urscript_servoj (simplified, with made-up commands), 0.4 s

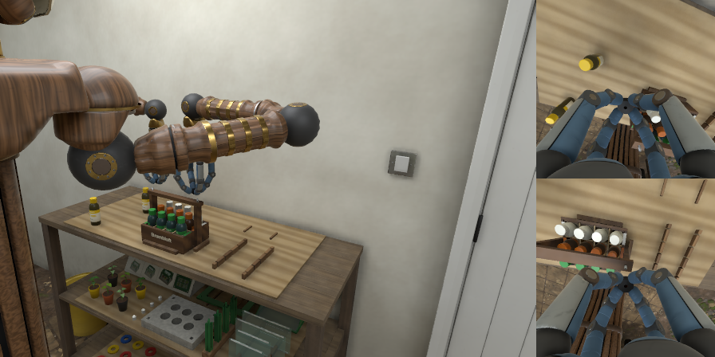R joints 42 97 -86 124 98 -89 -153, 539 -105 1082, 0 1 -100, -57 -82 0, 21, tips 0 -20 178, 20 -1 178, 0 21 178, -21 0 178. L joints 44 100 -96 108 -82 82 36, 652 177 1034, -2 1 -100, 89 -45 -2, 21, tips 0 20 178, 20 0 178, 0 -21 179, -20 0 178. Torso joints 329. Base. Camera -371 -839 1497, 85 42 -30, 46 -89 5
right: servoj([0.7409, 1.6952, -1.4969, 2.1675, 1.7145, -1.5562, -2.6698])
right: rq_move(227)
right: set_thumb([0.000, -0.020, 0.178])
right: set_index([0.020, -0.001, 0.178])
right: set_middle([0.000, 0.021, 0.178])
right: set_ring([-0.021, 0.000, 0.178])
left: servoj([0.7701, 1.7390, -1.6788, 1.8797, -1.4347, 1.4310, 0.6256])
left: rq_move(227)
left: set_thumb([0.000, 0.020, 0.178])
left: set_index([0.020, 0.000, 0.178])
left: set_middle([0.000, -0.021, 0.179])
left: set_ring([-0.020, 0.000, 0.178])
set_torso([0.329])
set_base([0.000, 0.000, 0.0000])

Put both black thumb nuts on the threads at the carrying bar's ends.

right: servoj([0.7392, 1.6798, -1.5109, 2.1685, 1.6929, -1.5617, -2.7034])
right: rq_move(246)
right: set_thumb([0.000, -0.008, 0.171])
right: set_index([0.003, 0.001, 0.168])
right: set_middle([0.000, 0.003, 0.168])
right: set_ring([-0.004, 0.000, 0.168])
left: servoj([0.7512, 1.7827, -1.6602, 1.9463, -1.3829, 1.4323, 0.9991])
left: rq_move(247)
left: set_thumb([0.000, 0.007, 0.171])
left: set_index([0.001, 0.000, 0.167])
left: set_middle([0.000, -0.001, 0.167])
left: set_ring([-0.002, 0.001, 0.168])
set_base([0.000, 0.000, 0.0001])
